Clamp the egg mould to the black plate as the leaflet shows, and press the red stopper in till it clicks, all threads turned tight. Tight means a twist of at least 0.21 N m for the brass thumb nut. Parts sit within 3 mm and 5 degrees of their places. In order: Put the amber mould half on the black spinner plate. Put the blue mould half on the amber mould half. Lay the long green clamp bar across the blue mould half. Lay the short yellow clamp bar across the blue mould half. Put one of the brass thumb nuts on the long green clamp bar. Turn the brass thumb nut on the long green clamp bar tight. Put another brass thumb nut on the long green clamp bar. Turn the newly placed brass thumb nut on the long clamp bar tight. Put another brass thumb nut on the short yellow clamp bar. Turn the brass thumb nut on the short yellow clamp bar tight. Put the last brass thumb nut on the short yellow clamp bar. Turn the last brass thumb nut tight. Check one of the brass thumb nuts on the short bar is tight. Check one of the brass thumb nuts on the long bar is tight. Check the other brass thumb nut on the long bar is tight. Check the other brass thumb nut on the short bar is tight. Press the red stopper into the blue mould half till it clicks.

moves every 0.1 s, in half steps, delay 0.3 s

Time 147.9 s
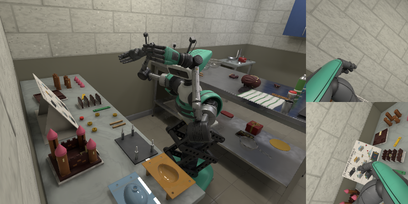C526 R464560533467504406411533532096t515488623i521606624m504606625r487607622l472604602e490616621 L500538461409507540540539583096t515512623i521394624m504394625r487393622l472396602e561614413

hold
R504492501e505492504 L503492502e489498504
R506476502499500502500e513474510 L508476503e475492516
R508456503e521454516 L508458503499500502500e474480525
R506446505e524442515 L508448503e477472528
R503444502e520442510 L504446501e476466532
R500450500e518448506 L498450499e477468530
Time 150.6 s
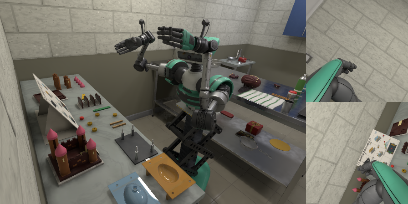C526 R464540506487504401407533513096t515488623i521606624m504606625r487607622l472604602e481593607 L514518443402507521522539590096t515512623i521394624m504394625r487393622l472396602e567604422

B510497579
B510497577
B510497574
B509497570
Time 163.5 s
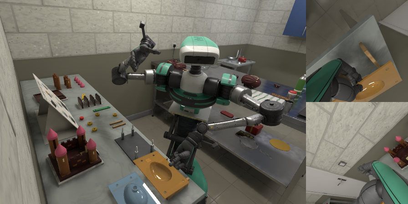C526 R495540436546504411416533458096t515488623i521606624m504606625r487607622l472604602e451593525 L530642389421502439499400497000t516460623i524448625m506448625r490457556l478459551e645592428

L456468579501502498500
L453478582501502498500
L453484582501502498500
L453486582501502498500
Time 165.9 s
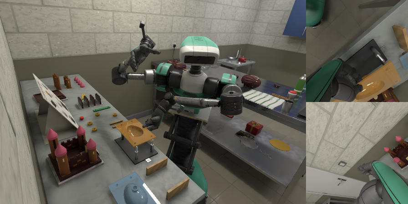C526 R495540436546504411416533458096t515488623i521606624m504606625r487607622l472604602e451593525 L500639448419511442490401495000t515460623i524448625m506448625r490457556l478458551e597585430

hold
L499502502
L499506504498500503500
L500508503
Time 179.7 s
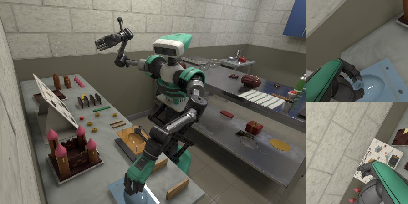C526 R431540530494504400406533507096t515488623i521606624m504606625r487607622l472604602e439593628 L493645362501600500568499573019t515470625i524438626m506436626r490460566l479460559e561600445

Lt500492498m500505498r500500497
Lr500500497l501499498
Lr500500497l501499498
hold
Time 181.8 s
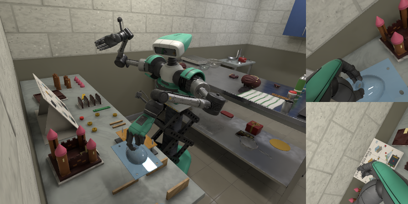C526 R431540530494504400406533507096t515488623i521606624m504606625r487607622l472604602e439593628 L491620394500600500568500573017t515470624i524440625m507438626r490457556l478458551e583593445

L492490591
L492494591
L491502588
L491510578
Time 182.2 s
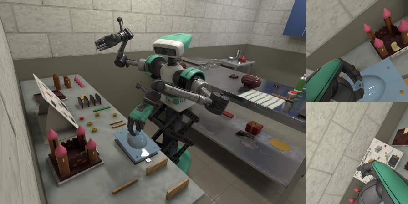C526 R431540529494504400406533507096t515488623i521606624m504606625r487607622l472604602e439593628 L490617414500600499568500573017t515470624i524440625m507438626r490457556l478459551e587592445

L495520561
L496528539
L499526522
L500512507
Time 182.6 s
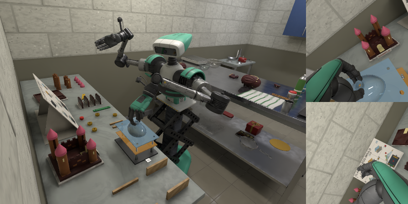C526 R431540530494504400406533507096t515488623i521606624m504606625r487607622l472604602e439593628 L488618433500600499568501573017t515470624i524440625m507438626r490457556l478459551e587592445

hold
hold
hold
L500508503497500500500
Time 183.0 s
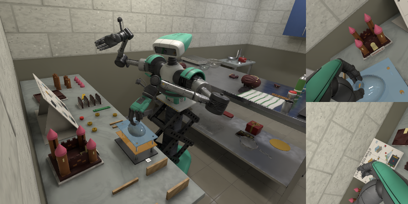C526 R431540530494504400406533507096t515488623i521606624m504606625r487607622l472604602e439593628 L488622438500600500568500573017t515470624i524440625m507438626r490457556l478459551e587593445

L499518504496500499500
L499520504496500499500
L499516502496502499500
hold
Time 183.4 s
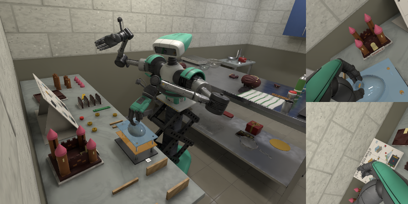C526 R431540530494504400406533507096t515488623i521606624m504606625r487607622l472604602e439593628 L488623439500600499568501573017t515470624i524440625m507438626r490457556l478459551e587593445

Lm499508497
hold
hold
L500504500497498500500
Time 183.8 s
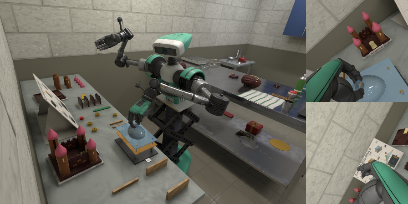C526 R431540530494504400406533507096t515488623i521606624m504606625r487607622l472604602e439593628 L488627439501600496569502573017t515470624i524440625m507438626r490457556l478459551e587594445

L502508501
L500512503
L500510500
hold
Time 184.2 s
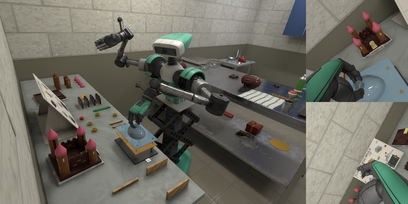C526 R431540530494504400406533507096t515488623i521606624m504606625r487607622l472604602e439593628 L488627439501600495568503573017t515470624i524440625m506438626r490457556l478459551e588595445

hold
hold
hold
hold
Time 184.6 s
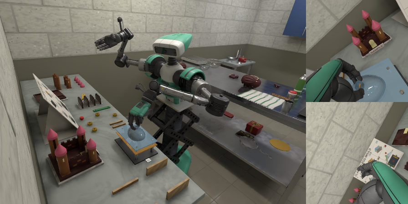C526 R431540530494504400406533507096t515488623i521606624m504606625r487607622l472604602e439593628 L488629439501600495568503573017t515470624i524440625m506438626r490457556l478459551e588595445

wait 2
L502508501
L502518501
L500522500
L499520502500502500500
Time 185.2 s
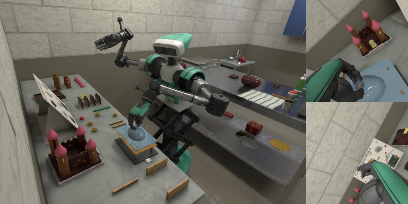C526 R431540530494504400406533507096t515488623i521606624m504606625r487607622l472604602e439593628 L488629439501600495568503573017t515470624i524440625m506438626r490457556l478459551e588595446

L500512503
L502504501
hold
hold
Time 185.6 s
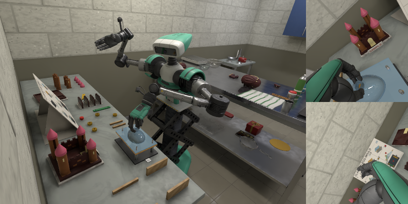C526 R431540530494504400406533507096t515488623i521606624m504606625r487607622l472604602e439593628 L488634439501600495569503573017t515470624i524440625m506438626r490457556l478459551e588596446

hold
hold
L500500500
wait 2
L500502500t500495499i500502499m500504498
Lt500499500i500499500m500501500
Lt500501500m500499500
Lt500501500i500498500m500498500
Lt500502500i500498500m500498500
Lt500503500i500497500m500497500
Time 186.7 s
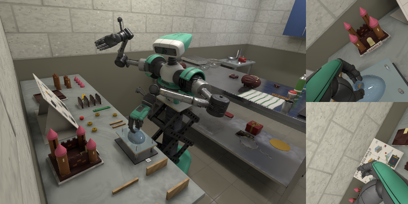C526 R431540530494504400406533507096t515488623i521606624m504606625r487607622l472604602e439593628 L488634439501600495569503573019t515472624i524439625m506437626r490457556l478459551e589596446

Lt500509500i500490500m500489499r500500503l500501503
L500498500t500511500i500487500m500486499r500501504
Lt500507500m500490499r500502507l501502506
Lm500496500l501501503
Li500498500r500500504
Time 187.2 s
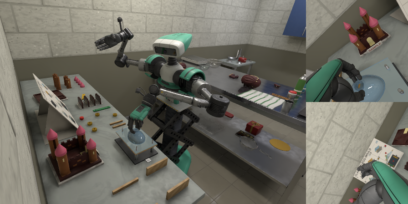C526 R431540530494504400406533507096t515488623i521606624m504606625r487607622l472604602e439593628 L488635439501600495569503573028t515476624i524434625m506433626r490457556l478459551e589596446

Lr500500502l500500502
Lm500501500r500500502l500500503
Ll500500502
L500492500r500500502l500500502
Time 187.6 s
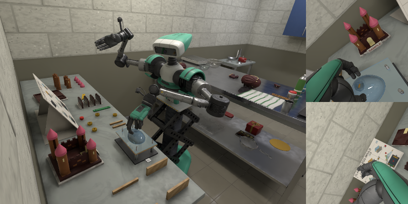C526 R431540530494504400406533507096t515488623i521606624m504606625r487607622l472604602e439593628 L488635439501600495569503573045t515483624i524424625m506423625r490459563l479460556e589596446

L500480500
L502464501
L502448501l501500500
L500454500r500501500e494484498
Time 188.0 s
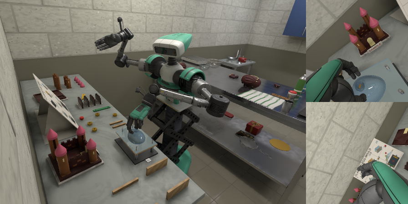C526 R431540530494504400406533507096t515488623i521606624m504606625r487607622l472604602e439593628 L488633439501600495569503573045t515483624i524424625m506424625r490459566l478461559e588596446

L500478500
hold
L500498500
hold
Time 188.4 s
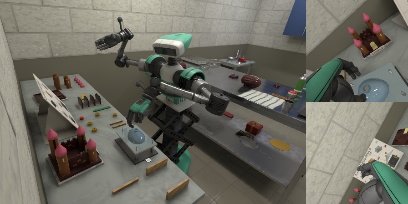C526 R431540530494504400406533507096t515488623i521606624m504606625r487607622l472604602e439593628 L488625439501600495569503573045t515483624i524424625m506424625r490460566l479461559e587594445

hold
hold
Lt500503501i499495501m500504498
Lt500512502i497486502m499520487
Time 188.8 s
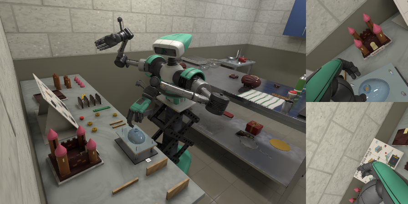C526 R431540530494504400406533507096t515488623i521606624m504606625r487607622l472604602e439593628 L488624439501600495569503573045t515483624i524424625m506424625r490460566l479461559e587594445

Lt500522500i495477500m499528471
Lt500524498i494477497m500526458
Lt500518497i494485497m501513465
Lm501504483
Lm500501494
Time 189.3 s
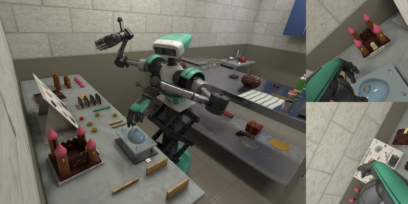C526 R431540530494504400406533507096t515488623i521606624m504606625r487607622l472604602e439593628 L488625439501600495569503573054t515495626i521409627m505444611r490460566l479461559e587594445

Lm500500496
hold
hold
L491478516494508501500t500497501i500503501
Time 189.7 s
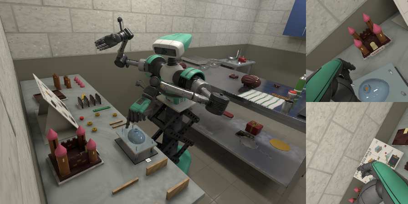C526 R431540530494504400406533507096t515488623i521606624m504606625r487607622l472604602e439593628 L488625439501600495569503573071t515512623i515396624m506457578r490460566l479461559e587594445

L479458534486518502500t500492501i500508501
L463466557478528503500t500489501i500512501
L448486576475538504500t500488501i500510500
L440504587475544504500t500490497i500505498
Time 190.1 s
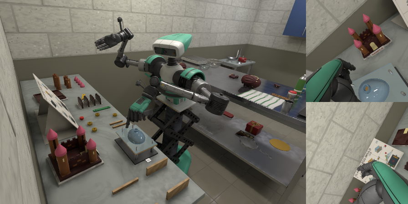C526 R431540529494504400406533507096t515488623i521606624m504606625r487607622l472604602e439593628 L487623440500600494570504571071t515512623i515397625m506456574r490460566l479461559e587593445

L439514589476544505500t500489491i500506490e450500497
L441522589481544506500t501488484i501511483e450500500
L441524589484544505500t501490485i501510484
L443528587486542505500t501490491i501510491
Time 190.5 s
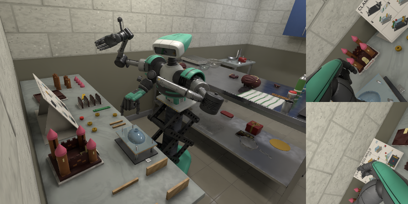C526 R431540530494504400406533507096t515488623i521606624m504606625r487607622l472604602e439593628 L477619455494597477586517548050t515498624i515410626m506456574r490460566l479461559e578593444

L441528586489542504500t499497497i499500501
L441530583490542503500t500495498i500503499m500500498r500499498l500500498
L441530583490540503500t500498499m500500501r500499500l500500501e439510512
L441530583492540501500i501505497m501500500r500500499l500501500e436506515
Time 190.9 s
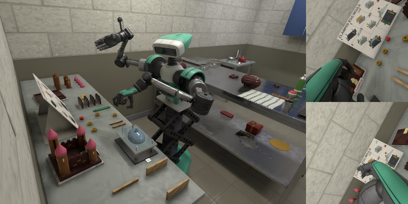C526 R431540530494504400406533507096t515488623i521606624m504606625r487607622l472604602e439593628 L464624474481593468596525515029t516484608i516423608m506456574r490460566l479461559e566594444

L442532581493540500500i500502500m500500501r500500501l500500501e437510518
L442534581494540498500i500501500e436512522
L440532580495540496500t500497499i500503499m500500498r500500499l500500499e435508527
L440534580495540494500t500501500i500501500m500500501r499500500l501500500e430504533
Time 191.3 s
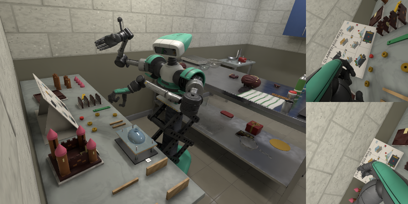C526 R431540530494504400406533507096t515488623i521606624m504606625r487607622l472604602e439593628 L450630492470590469595526484023t516480606i517427607m506456574r490459566l479461559e552597447

L440536580493540492500t501500500i500499500m500500501l500500501e427502541
L439536582493540490500m500500501r500500501l500500501
L440536580491538488500
L443540577490536487500
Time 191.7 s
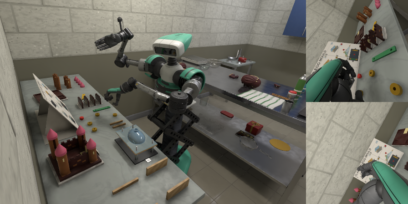C526 R431540530494504400406533507096t515488623i521606624m504606625r487607622l472604602e439593628 L438638510465590474587521455021t516478606i517430607m506456573r490460565l479461559e537598453

L447542570491534486500
L459544554492528487500
L470540537494520491500
L484524518496510495500
